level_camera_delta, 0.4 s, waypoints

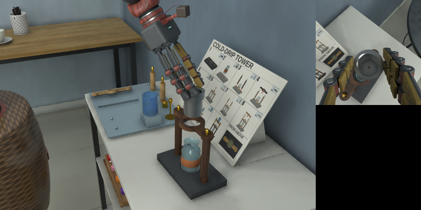R 82 358 755, 51 82 -24, -42 0 -91, 56. Base. Camera 664, -1 48 88, 100 2 0

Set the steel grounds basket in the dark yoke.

R502522530501494500492
